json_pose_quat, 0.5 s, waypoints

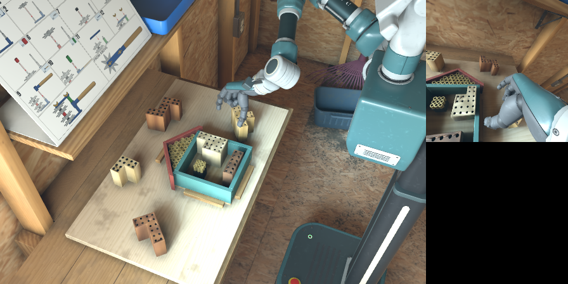R 443 46 150, 15 31 -94, 91 -42 0, 50, tips 15 2 124, 15 91 125, 6 43 74, -10 40 66, -22 39 60. Base. Camera 116 899 1077, 27 -60 -75, -92 -40 -1
{"arm": {"position": [0.443, 0.046, 0.150], "rotation": [0.094, -0.829, -0.531, -0.148], "gripper": 0.050, "thumb": [0.015, 0.002, 0.124], "index": [0.015, 0.091, 0.125], "middle": [0.006, 0.043, 0.074], "ring": [-0.010, 0.040, 0.066], "little": [-0.022, 0.039, 0.060]}, "base": [0.000, 0.000, 0.000]}

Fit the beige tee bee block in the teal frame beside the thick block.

{"arm": {"position": [0.433, 0.006, 0.150], "rotation": [0.160, -0.630, -0.748, -0.136], "thumb": [0.015, 0.002, 0.125], "index": [0.015, 0.092, 0.125], "middle": [0.006, 0.043, 0.075], "ring": [-0.010, 0.040, 0.065], "little": [-0.021, 0.040, 0.059]}}
